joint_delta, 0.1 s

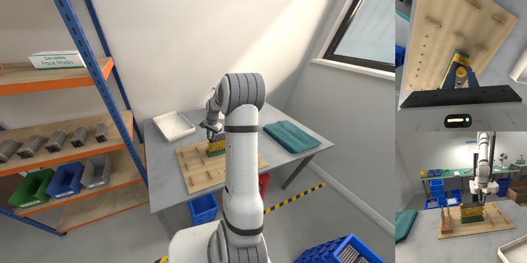R joints 9 29 100 0 51 43, 590 -84 995, 0 0 -100, 79 62 0, 25. Torso joints 518. Base. Camera 7 131 1559, 75 -17 -64, -22 -98 0

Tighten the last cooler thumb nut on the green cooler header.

R500499500500500760491
